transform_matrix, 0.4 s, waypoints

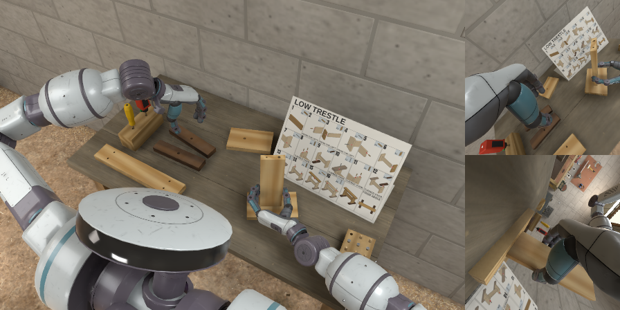R 626 26 103, 88 47 -1, -47 88 -1, 68, tips 22 15 153, 29 103 154, 6 103 154. L 590 307 330, 0 0 -100, -94 34 0, 60, tips 21 -18 153, 30 -98 155, 6 -99 155. Base. Camera -73 -300 1222, 53 36 -77, 51 -86 -4
right matrix: -0.010 -0.472 0.882 0.626 -0.012 0.882 0.472 0.026 -1.000 -0.006 -0.015 0.103; gripper: 0.068; thumb: 0.022 0.015 0.153; index: 0.029 0.103 0.154; middle: 0.006 0.103 0.154
left matrix: -0.345 -0.939 0.001 0.590 -0.939 0.345 0.002 0.307 -0.002 0.000 -1.000 0.330; gripper: 0.060; thumb: 0.021 -0.018 0.153; index: 0.030 -0.098 0.155; middle: 0.006 -0.099 0.155
base: 0.000 0.000 0.000

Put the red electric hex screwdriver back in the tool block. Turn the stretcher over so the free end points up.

right matrix: -0.012 -0.471 0.882 0.626 -0.013 0.882 0.471 0.026 -1.000 -0.006 -0.016 0.100; index: 0.029 0.104 0.154; middle: 0.006 0.104 0.154
left thumb: 0.022 -0.018 0.153
